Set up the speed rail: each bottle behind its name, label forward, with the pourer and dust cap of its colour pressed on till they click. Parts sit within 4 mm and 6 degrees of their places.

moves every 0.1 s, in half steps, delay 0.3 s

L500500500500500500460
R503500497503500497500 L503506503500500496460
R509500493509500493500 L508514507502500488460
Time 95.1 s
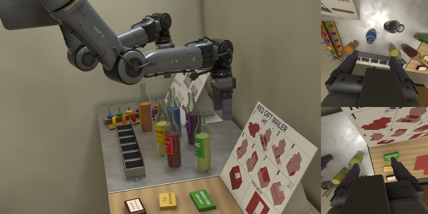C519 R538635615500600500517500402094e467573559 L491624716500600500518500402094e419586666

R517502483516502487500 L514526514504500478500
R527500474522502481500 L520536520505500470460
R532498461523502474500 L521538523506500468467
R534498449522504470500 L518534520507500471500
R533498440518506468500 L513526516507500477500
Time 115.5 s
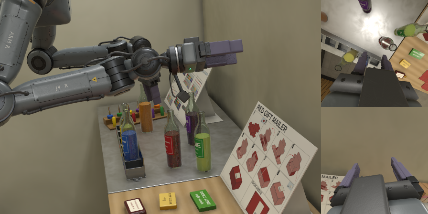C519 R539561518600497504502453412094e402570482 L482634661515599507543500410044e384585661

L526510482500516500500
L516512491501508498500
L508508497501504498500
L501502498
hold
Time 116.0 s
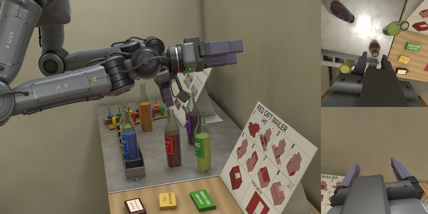C519 R539561518600497504502453412094e402570482 L493635653516599503520500402044e395588656

hold
hold
L499518502
L499538504
L499546502
L500546500
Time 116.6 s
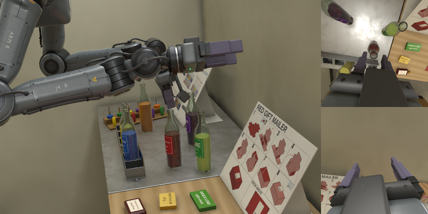C519 R539561518600497504502453412094e402570482 L494636653517598503518500402044e395588655

L500536500
L500522500
L500510500
hold
hold
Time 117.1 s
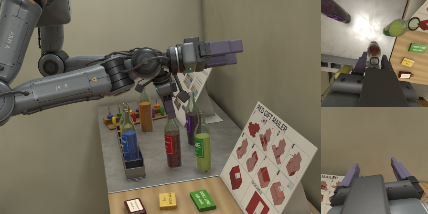C519 R539561518600497504502453412094e402570482 L494647653517598503518500402044e395588651

L500498500499500502460
L500500500499500502460
L500500500500500500460
hold
hold
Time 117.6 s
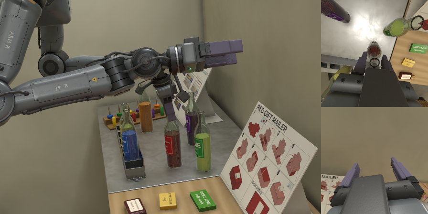C519 R539561518600497504502453412094e402570482 L494648653517599503518500402044e395588650

L500500500500500500467
hold
hold
hold
hold
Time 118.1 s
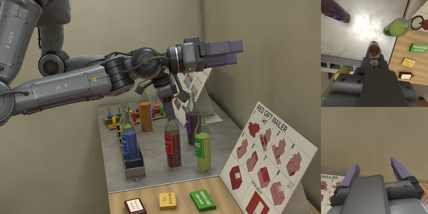C519 R539561518600497504502453412094e402570482 L494648653517599503518500402026e395588650

hold
hold
L500478500
L500454500
L503424503501502498500
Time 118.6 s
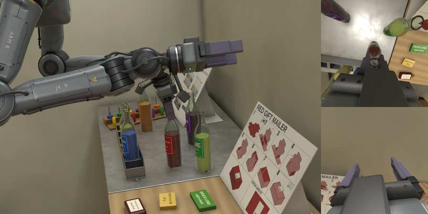C519 R539561518600497504502453412094e402570482 L494648653517599503518500402026e395588650

L502406505
L496412509
L490430520499502497500
L477454538e481498504
L464474557500502500500e469496492
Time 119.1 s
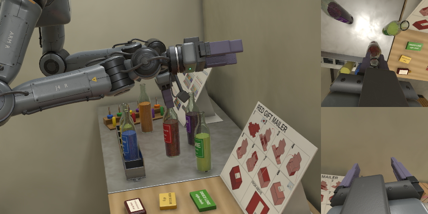C519 R539561518600497504502453412094e402570482 L494634653516599503517500401026e396588656

L453488574
L449494583
L445498588501502498500
L444498590
L443498588500502500500
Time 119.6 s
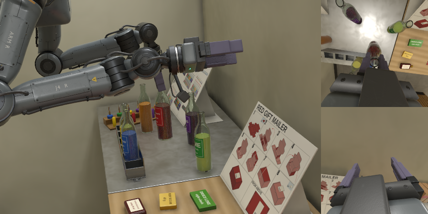C519 R539561518600497504502453412094e402570482 L486623666517599502516500401026e390587655

L445496588
L445496588500502500500
L444498590
L445498588500502500500
L445498588
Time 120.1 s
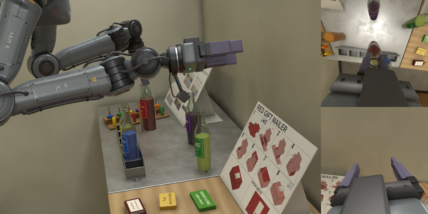C519 R539561518600497504502453412094e402570482 L470623690517599502514500401026e389586638

L444498590
L444496590501502498500
L446496591
L449498590502502501500
L453502578502502501500
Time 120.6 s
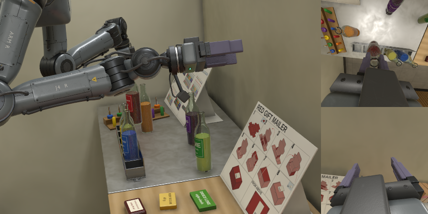C519 R539561518600497504502453412094e402570482 L454624714517599501513499401026e403588637

L461506562
L476512540
L490512522
L496506509
hold
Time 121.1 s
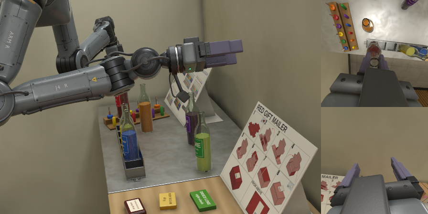C519 R539561518600497504502453412094e402570482 L441625736517599501511500401026e412589649

L501496503500502500500
hold
hold
L500496500
hold
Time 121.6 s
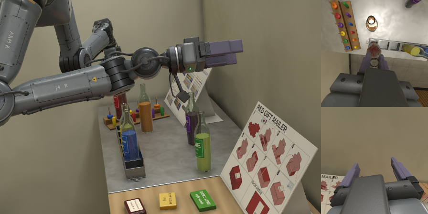C519 R539561518600497504502453412094e402570482 L439627739517599501510500401026e414588651

hold
L500516500
L499538502500498500500
L500552500
L500556500
